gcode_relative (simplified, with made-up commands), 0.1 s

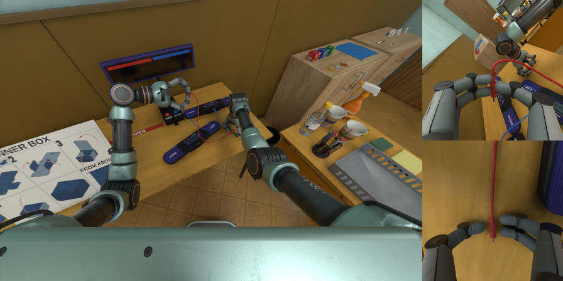R 635 -123 -1, 2 -2 -100, 76 65 0, 23, tips 0 -21 129, 12 19 130, -12 20 130. L 605 86 292, 46 -83 -31, -62 -5 -78, 4, tips 0 12 129, 12 -9 130, -12 -9 131. Base. Head 0 55. Camera 125 1 650, 57 0 -82, 0 -100 0

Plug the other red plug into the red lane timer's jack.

T1 G91 G1 X0.0 Y0.0 Z0.0 A0.0 B0.0 C0.0 S13.6
T2 G91 G1 X0.0 Y0.0 Z0.0 A0.0 B0.0 C0.0 S0.0
